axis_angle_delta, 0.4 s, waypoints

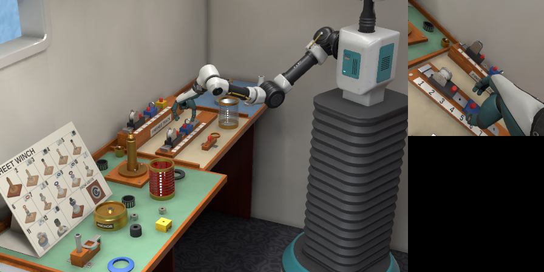R 599 -440 103, 0 0 -100, 58 -81 0, 51, tips 15 14 124, 24 80 126, 6 79 125, -10 41 63, -21 38 57. Base. Camera 2020 1463 1113, -57 -71 -42, -78 63 0

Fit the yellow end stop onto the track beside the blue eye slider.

position: 4.2 7.1 3.9; rotation: -0.01 0.00 1.00 27.9; gripper: 5.0; thumb: 0.0 0.0 0.0; index: 0.0 0.0 0.0; middle: 0.0 0.0 0.0; ring: 0.0 -0.1 0.2; little: 0.0 0.0 0.1
